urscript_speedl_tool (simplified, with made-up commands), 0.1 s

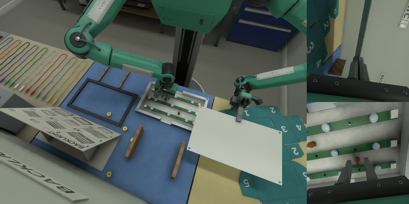R 46 753 458, 0 100 0, -93 0 38, 29. L 361 658 271, -37 0 -93, 0 -100 0, 1. Base. Camera 1549, -3 87 49, 100 3 0

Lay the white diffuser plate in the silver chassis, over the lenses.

right: speedl(in_tool([0.010, 0.061, -0.095, 0.01, 0.01, 0.35]), a=5)
right: rq_move(186)
left: speedl(in_tool([-0.210, -0.008, -0.091, 0.00, 0.00, 0.00]), a=5)
left: rq_move(255)
set_base([0.000, 0.000, 0.00])
